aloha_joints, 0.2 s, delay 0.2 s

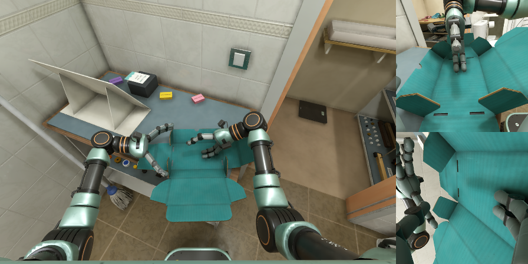R joints 20 -6 82 53 -100 97, 500 -1 70, -8 84 -54, 5 -53 -84, 89, tips 0 -54 145, 12 52 147, -12 52 147. L joints 11 13 82 93 -90 -4, 485 99 102, 5 -98 -18, -99 -2 -14, 126, tips 0 102 126, 12 -90 136, -12 -90 136. Torso joints 742. Base. Head 0 52. Camera 122 1 657, 62 0 -79, 0 -100 0
[0.194, 0.234, 1.437, 1.622, -1.565, -0.078, 1.00, 0.000, 0.102, 0.126, 0.012, -0.090, 0.136, -0.012, -0.090, 0.136, 0.341, -0.101, 1.430, 0.928, -1.744, 1.701, 0.71, 0.000, -0.054, 0.145, 0.012, 0.052, 0.147, -0.012, 0.052, 0.147, 0.742, 0.000, 0.000, 0.000, -0.002, 0.908]

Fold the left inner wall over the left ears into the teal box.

[0.183, 0.230, 1.447, 1.620, -1.559, -0.098, 1.00, 0.000, 0.093, 0.133, 0.012, -0.090, 0.136, -0.012, -0.090, 0.136, 0.340, -0.093, 1.391, 0.937, -1.722, 1.670, 0.92, 0.000, -0.054, 0.145, 0.012, 0.079, 0.141, -0.012, 0.079, 0.141, 0.741, 0.000, 0.000, 0.000, -0.001, 0.908]
